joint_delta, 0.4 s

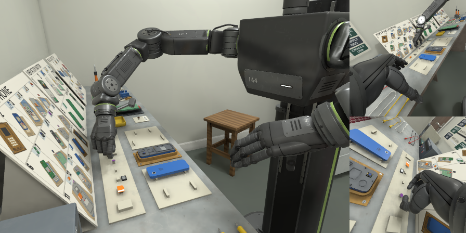R joints 95 44 -119 85 126 -35 -47, 568 -170 28, 0 0 -100, 42 91 0, 10, tips 14 24 90, 15 55 92, 5 37 62, -8 34 55, -17 33 50. L joints 116 88 -126 131 111 -33 -7, 389 200 136, -9 -41 -91, -76 62 -21, 81, tips 13 10 103, 18 -89 104, 3 -90 105, -11 -90 102, -24 -88 86. Torso joints 659. Base. Camera 704 434 353, -47 -81 -34, -86 51 -3

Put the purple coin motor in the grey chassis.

R469493509483498512484500t500500500i500500500m500500500r500500500l500500500 B500500500
